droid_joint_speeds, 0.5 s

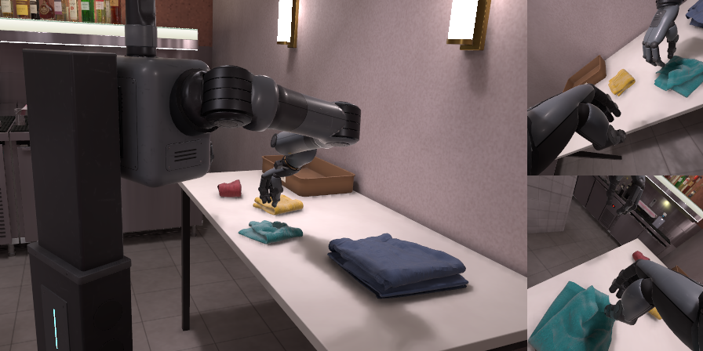R joints 72 34 -84 83 98 -36 -25, 579 66 906, -2 5 -100, 19 98 4, 23, tips 17 27 124, 25 67 125, 6 66 125, -14 67 121. L joints -7 62 -5 131 47 -65 24, 492 308 992, 0 0 -100, -97 25 0, 26, tips 17 -26 124, 25 -68 125, 6 -68 125, -14 -68 121. Torso joints 728. Base. Camera -557 -853 1367, 74 62 -25, 65 -76 4

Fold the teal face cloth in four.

[0.17, 0.05, -0.36, 0.24, -0.84, 0.17, 1.46, 0.74, 0.000, -0.003, 0.000, 0.000, 0.002, 0.000, 0.000, 0.002, 0.000, 0.000, 0.002, 0.000, 0.00, 0.00, 0.00, 0.00, 0.00, 0.00, 0.00, 0.74, 0.000, 0.000, 0.000, 0.000, 0.000, 0.000, 0.000, 0.000, 0.000, 0.000, 0.000, 0.000, 0.000, 0.000, 0.000, 0.000]
